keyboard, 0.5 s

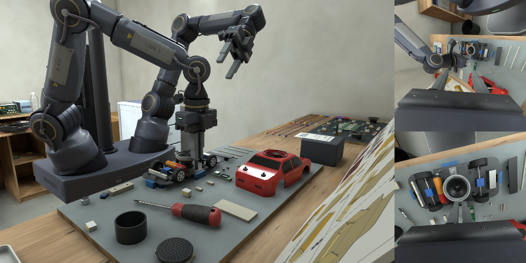R -2 220 664, 0 100 1, 74 0 67, 8. L 85 -10 793, -47 71 -53, 47 70 53, 56. Base. Camera 298, 0 23 97, 100 1 0

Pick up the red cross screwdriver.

R> d1 r12 s2 z15
